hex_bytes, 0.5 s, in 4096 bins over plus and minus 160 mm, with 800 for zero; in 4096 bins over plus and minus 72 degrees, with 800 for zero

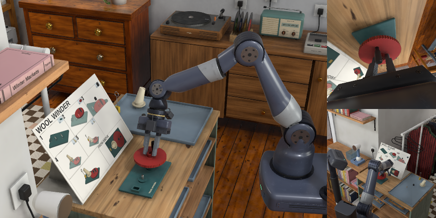R -57 958 1330, -17 87 -47, 94 0 -34, 23. Base. Camera 1039, 0 51 86, 100 1 0

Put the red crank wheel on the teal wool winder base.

84B803897800800800FFF800800800
